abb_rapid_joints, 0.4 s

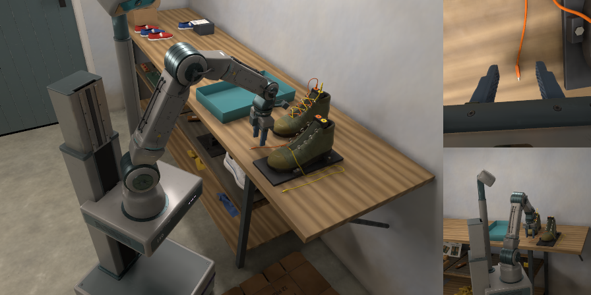R joints -49 20 13 103 -5 57 14, 309 410 46, 0 1 -100, 76 -65 -1, 49. Torso joints 375. Base. Camera 645 -578 820, -35 70 -62, 88 48 4
MoveAbsJ [-48.5,20.4,12.5,103.2,-4.8,56.7,13.8], vmax, fine, tool0;
g_MoveTo 48.8;
Set_torso [375.2];
Set_base [0.0,0.0,0.0];

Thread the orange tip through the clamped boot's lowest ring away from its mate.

MoveAbsJ [-48.3,21.4,13.0,105.1,-5.2,54.1,11.9], vmax, fine, tool0;
g_MoveTo 21.8;
